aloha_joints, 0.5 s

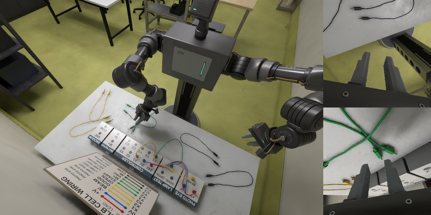R joints 102 -7 -140 124 -75 -25 79, 457 -196 67, 45 -36 -82, 63 78 0, 26. L joints 146 53 -136 110 -80 45 106, 406 395 335, -18 -21 -96, -50 -82 28, 26. Torso joints 739. Base. Camera 787 137 946, -49 -22 -84, -45 89 3
[2.549, 0.922, -2.379, 1.921, -1.398, 0.792, 1.842, 0.23, 1.784, -0.117, -2.444, 2.164, -1.304, -0.442, 1.387, 0.24, 0.739, 0.000, 0.000, 0.000]

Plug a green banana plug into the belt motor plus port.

[2.544, 0.913, -2.381, 1.915, -1.401, 0.794, 1.838, 0.23, 1.774, -0.080, -2.459, 2.145, -1.284, -0.481, 1.314, 0.18, 0.739, 0.000, 0.000, 0.000]
